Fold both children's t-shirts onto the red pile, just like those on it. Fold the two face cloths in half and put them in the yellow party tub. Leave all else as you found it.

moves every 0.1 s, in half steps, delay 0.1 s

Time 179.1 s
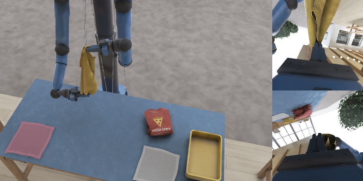C550 R421868550599512505496485599006e372818613 L433761548403525508492500400002e486815584

R472476506532518501500 L546522488500492500500
R472476504532518501500 L544524485500490500500
R472472504532520501500 L541526484500490500500
R472472504534520500500 L541526487500492500500
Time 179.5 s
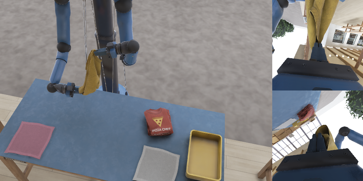C550 R415862551599513494511461591006e371825626 L444766545403524501499500400002e491817589

R475470505534518500500 L537528489500492500500
R477468504532518501500 L535530490500490500500
R477468504532520501500 L534530491499490498500
R479466503533520498500 L531530490500492500500
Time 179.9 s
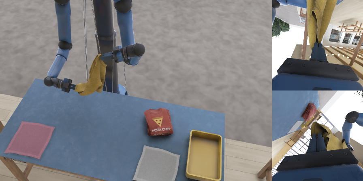C550 R409855552597517483524440576006e372828637 L452773543403524494506500400002e495820594

R479464503532518496500 L528532489500492500500
R479462503533518493500 L527536487500492500500
R480460502531518490500 L527540487500494500500
R479456500530518488500 L527544487499494503500
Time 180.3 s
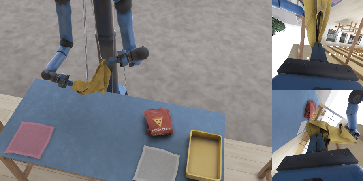C550 R404847553594520474531422554006e372830643 L458781540404524489511500401002e496822600

R478452501531518490500 L527546487
R479448500533518489500 L527550487500496500500
R481448499532518487500 L525552487500494500500
R481446499530518488500 L523552488499494503500
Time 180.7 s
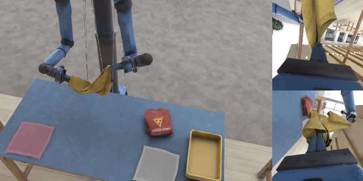C550 R400836552592520465530409529006e373830647 L465792537404523486515500401002e496825605

R482446501531518490500 L523554488499494503500
R484446500531518490500 L519554489
R486446499533518489500 L517554489500496500500
R487446498533518489500 L515552490500494500500
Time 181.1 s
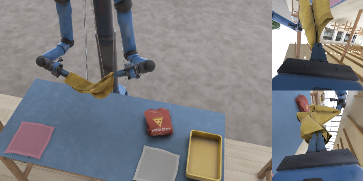C550 R396824552588522457525403502006e373831649 L469804535404521482518499402002e495826610

R490448499530518488500 L511552492501494502500
R494450497530518488500 L506548494501494502500
R495452496530518488500 L502546495
R498454496529516482500 L498544496498498501500
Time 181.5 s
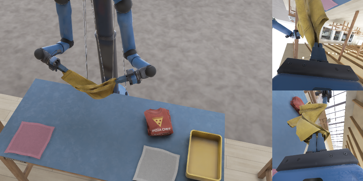C550 R394813552583526451516404476006e372830648 L471815533404520479522500402002e494828613

R500456496527516478500 L496544497
R500456496527516478500 L494542497500500500500
R501456497527516478500 L490542499501502502500
R503456496527518478500 L488542500
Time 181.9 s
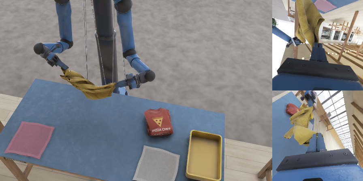C550 R394803551581525446497411455006e372830646 L470825532404519479522500402002e493828616

R503458496525518479500 L487540500
R503458496525516479500 L483540502498500501500
R504458495527516478500 L480540502498502501500
R506460494527516478500 L476540502
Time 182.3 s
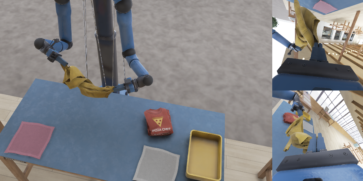C550 R394794550577524441477424440006e371830643 L467834532404517480521499402002e491829617

R506460494526516477500 L474538503501500502500
R506460494526516477500 L472538504501500502500
R509460495527516478500 L469538506500502500500
R511462494527516478500 L467536507498502501500
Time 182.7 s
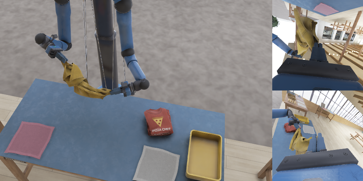C550 R396785548574523436458443430006e370829639 L461843533403517481519500402002e490829619

R512464493525518479500 L465536508
R512464493523516480500 L464534509501500502500
R513468495522514481500 L465530508
R511476496517510486500 L472522506
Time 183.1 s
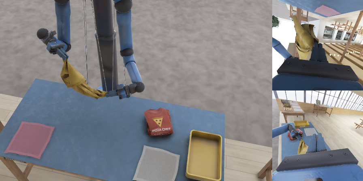C550 R399777547569525432441465427006e370827633 L452851534403515482518500402002e488830621

R508484498513508491500 L480514504500502500500
R504490498 L489508501
hold
hold
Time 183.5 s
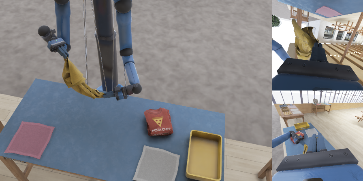C550 R400774546567527431436474428006e370825629 L449854535403515483517500402002e487830621

hold
L501498502
hold
hold
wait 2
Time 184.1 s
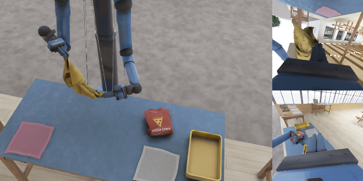C550 R400774546567526431436474428006e370825629 L449854535403515483518500402002e487830621

R501500502502500499500
hold
hold
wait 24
L500500500498500501540
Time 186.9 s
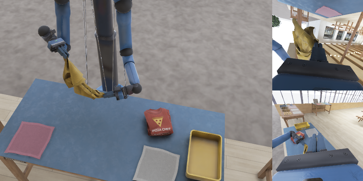C550 R400774546567527431436475427006e370825629 L449854535403515483518500402002e487830621

L500500500498500501540
L500498500500500500540
L500498500500500500540
L500500500500500500536
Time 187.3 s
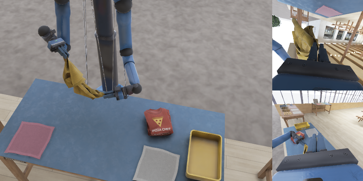C550 R400774546567527431436475427006e370825629 L449854535403515483517500402018e487830621

hold
hold
hold
hold
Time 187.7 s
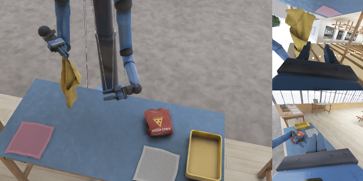C550 R400774546567527431436475427006e370825629 L449854535403515483517500402047e487830621

hold
hold
R500498500
hold
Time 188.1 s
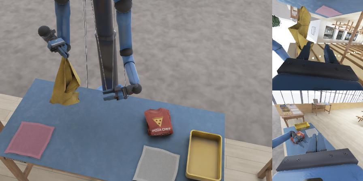C550 R400774546567527431436475427006e370825629 L449854535403515483517500402047e487830621

hold
hold
hold
hold
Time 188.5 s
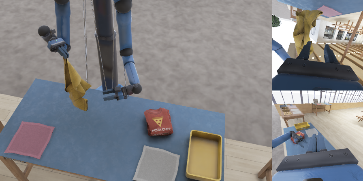C550 R400774546567527431436475427006e370825629 L449854535403515483517500402047e487830621

hold
hold
hold
hold
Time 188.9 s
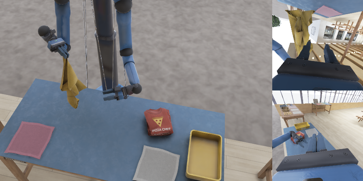C550 R400774546567527431436475427006e370825629 L449854535403515483517500402047e487830621

hold
hold
hold
hold
